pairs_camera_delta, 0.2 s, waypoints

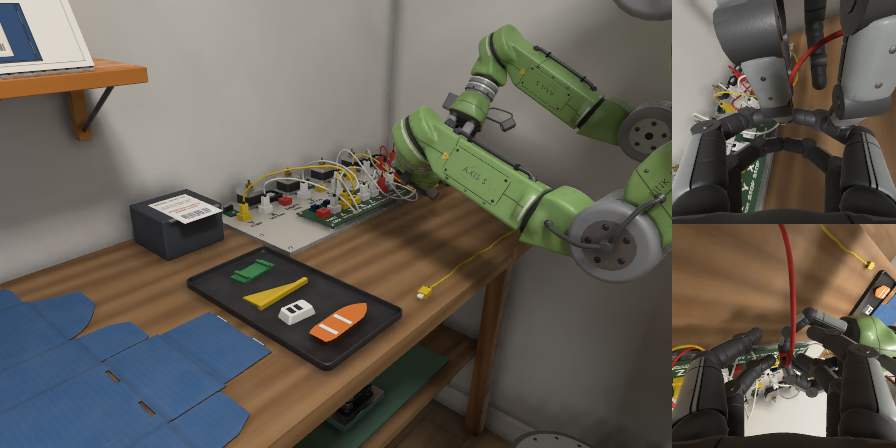R 208 -118 1005, -47 88 4, -27 -9 -96, 48, tips 18 -31 146, 18 33 147, -18 21 147, -18 -18 147. L 168 -94 1021, 15 15 98, 74 64 -21, 11, tips 18 13 131, 18 -13 131, -18 -6 132, -18 6 132. Base. Camera 416, 1 -91 -41

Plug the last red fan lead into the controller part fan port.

R: position x=+0 y=+0 z=+0 grip=-1 thumb thumb_x=+0 thumb_y=-1 thumb_z=+0 index index_x=+0 index_y=+0 index_z=+0 middle middle_x=+0 middle_y=+0 middle_z=+0 ring ring_x=+0 ring_y=+0 ring_z=+0 | L: position x=+0 y=+0 z=+0 grip=-11 thumb thumb_x=+0 thumb_y=-4 thumb_z=-2 index index_x=+0 index_y=+7 index_z=-3 middle middle_x=+0 middle_y=+9 middle_z=-5 ring ring_x=+0 ring_y=-9 ring_z=-5 | base forward=+0 left=+0 turn_left=+0.0
